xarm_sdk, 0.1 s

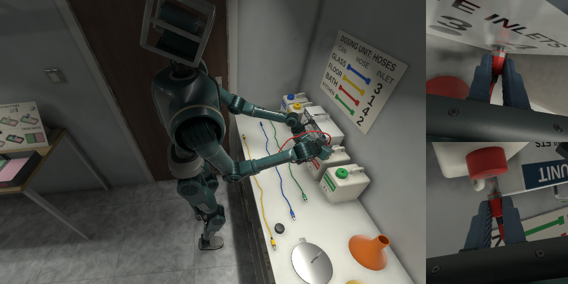R 609 -166 213, 83 37 -41, -40 91 0, 14. L 626 -59 67, 45 -41 -79, -8 -90 42, 14. Base. Camera 52 -711 875, 6 72 -69, 98 -16 -7
right.set_servo_cartesian([608.9, -165.6, 212.7, 179.4, 65.8, -156.7])
right.set_gripper_position(108)
left.set_servo_cartesian([625.8, -59.3, 66.5, 152.1, -26.4, 8.0])
left.set_gripper_position(109)
base.move(0.0, 0.0, 0.0)

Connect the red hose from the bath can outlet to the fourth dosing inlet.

right.set_servo_cartesian([609.6, -165.6, 212.0, 179.3, 65.7, -156.8])
right.set_gripper_position(0)
left.set_servo_cartesian([637.4, -58.4, 70.3, 151.7, -28.2, 9.2])
left.set_gripper_position(0)
base.move(0.1, 0.0, 0.0)
